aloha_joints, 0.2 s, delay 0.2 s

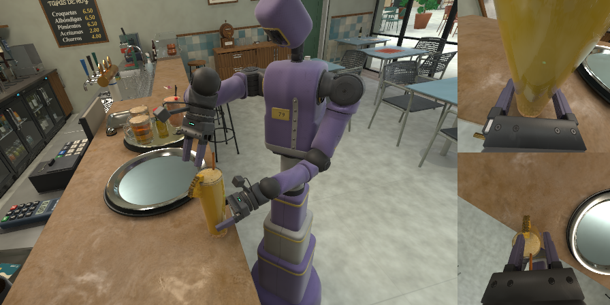R joints 89 19 -58 77 -124 105 51, 478 -89 261, 44 -5 -90, -11 -99 0, 31. L joints 14 -8 -21 83 30 -24 146, 459 -64 54, 80 -56 -21, -57 -82 0, 59. Torso joints 588. Camera 818 257 567, -69 -49 -53, -53 84 -9
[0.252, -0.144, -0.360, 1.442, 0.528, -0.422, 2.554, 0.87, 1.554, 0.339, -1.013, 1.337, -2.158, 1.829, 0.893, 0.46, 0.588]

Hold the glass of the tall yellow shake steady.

[0.250, -0.144, -0.360, 1.449, 0.528, -0.423, 2.555, 0.74, 1.596, 0.208, -1.035, 1.085, -2.159, 1.804, 0.859, 0.46, 0.588]
